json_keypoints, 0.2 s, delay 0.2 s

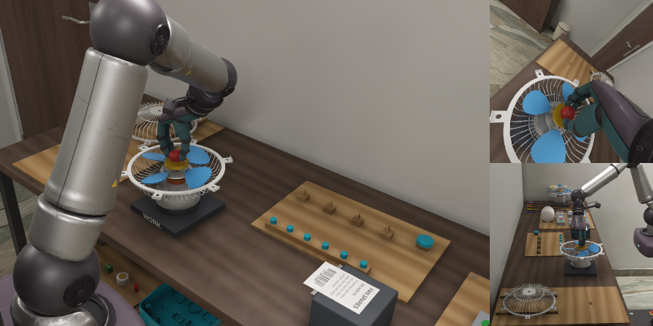R 490 213 159, 0 0 -100, 2 100 0, 21, tips 13 28 124, 24 64 125, 6 64 125, -10 43 56, -22 42 51. Base. Camera -205 -542 751, 67 53 -52, 64 -77 3
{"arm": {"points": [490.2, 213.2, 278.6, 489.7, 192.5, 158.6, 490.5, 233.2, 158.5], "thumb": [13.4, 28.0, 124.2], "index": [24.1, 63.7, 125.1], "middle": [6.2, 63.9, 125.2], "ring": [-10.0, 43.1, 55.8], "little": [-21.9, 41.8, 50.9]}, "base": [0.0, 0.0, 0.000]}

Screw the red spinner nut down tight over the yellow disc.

{"arm": {"points": [488.2, 213.9, 279.9, 478.5, 204.9, 159.9, 497.9, 222.1, 159.8], "thumb": [18.8, 50.9, 117.1], "index": [22.3, 53.1, 121.9], "middle": [5.8, 55.9, 121.8], "ring": [-10.1, 43.3, 55.6], "little": [-21.5, 41.8, 51.1]}, "base": [0.0, 0.2, 0.000]}
